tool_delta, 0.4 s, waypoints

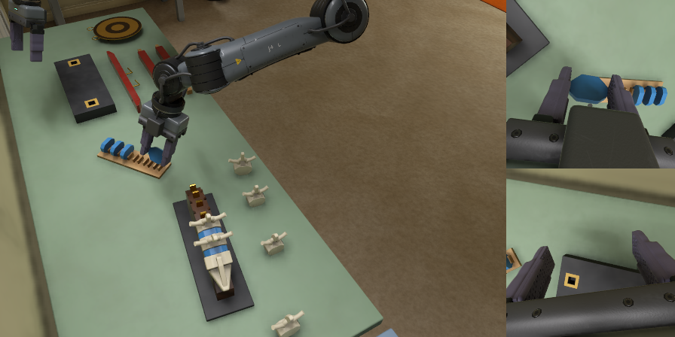R -606 599 1012, -22 91 -35, -76 7 65, 94. L -222 681 702, -31 94 -14, -87 -22 43, 46. Base. Camera 809, 0 72 69, 100 0 0

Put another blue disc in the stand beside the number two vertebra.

R500500500 L525465484515500571486
